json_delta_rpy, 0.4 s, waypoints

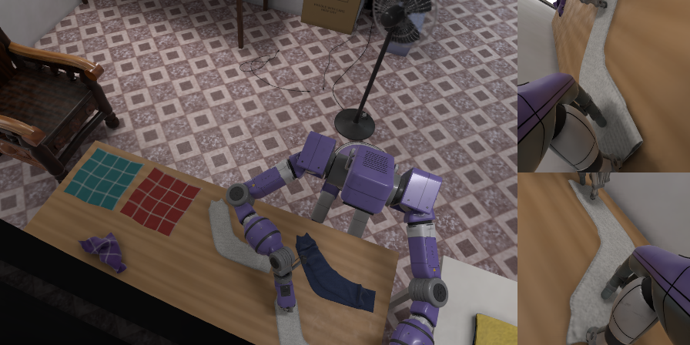R 539 -86 818, 0 0 -100, 84 54 0, 25, tips 15 19 124, 15 75 125, 6 44 74, -10 40 66. L 697 181 817, 41 -2 -91, 4 100 0, 24, tips 15 -20 125, 15 -74 126, 6 -43 74, -10 -40 66. Base. Camera 826 -91 2184, -47 -21 -86, -42 91 1

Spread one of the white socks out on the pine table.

{"right": {"position": {"x": 0.0, "y": -0.1, "z": -2.9}, "thumb": {"thumb_x": 0.1, "thumb_y": 0.1, "thumb_z": 0.0}, "index": {"index_x": -0.1, "index_y": 0.0, "index_z": 0.0}, "middle": {"middle_x": 0.5, "middle_y": 0.1, "middle_z": -0.4}, "ring": {"ring_x": 0.0, "ring_y": 0.0, "ring_z": 0.1}}, "left": {"position": {"x": 1.0, "y": 0.0, "z": -2.0}, "index": {"index_x": -0.1, "index_y": 0.3, "index_z": 0.0}, "middle": {"middle_x": 0.0, "middle_y": -0.1, "middle_z": -0.8}, "ring": {"ring_x": 0.0, "ring_y": 0.0, "ring_z": 0.1}}, "base": {"forward": -0.2, "left": 0.0, "turn_left": 0.0}}
